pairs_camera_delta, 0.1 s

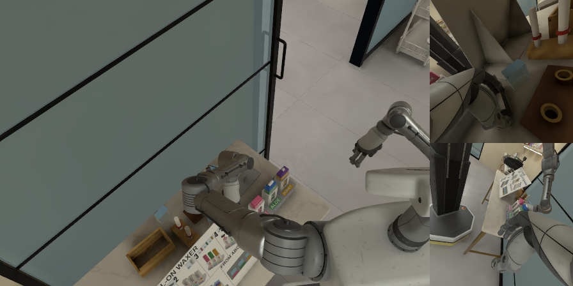R 593 64 1398, 11 55 83, -89 43 -17, 57, tips 13 14 134, 26 87 136, 7 87 135, -11 43 71. L 57 283 1532, -2 62 79, -17 -78 60, 60, tips 12 -13 134, 25 -89 135, 7 -89 135, -11 -43 72. Base. Camera 1438, -8 -57 -82

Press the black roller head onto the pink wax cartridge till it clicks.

R: position x=+0 y=+0 z=+0 grip=-1 thumb thumb_x=-1 thumb_y=+0 thumb_z=+0 index index_x=+0 index_y=+0 index_z=+0 middle middle_x=+0 middle_y=+0 middle_z=+0 ring ring_x=+0 ring_y=+0 ring_z=-1 | L: position x=+1 y=+2 z=+2 rotation rx=+0.3 ry=+0.0 rz=+0.1 grip=+1 thumb thumb_x=+0 thumb_y=+0 thumb_z=+0 index index_x=+0 index_y=+0 index_z=+0 middle middle_x=+0 middle_y=+0 middle_z=+0 ring ring_x=+0 ring_y=+0 ring_z=+0 | base forward=+0 left=+0 turn_left=+0.0
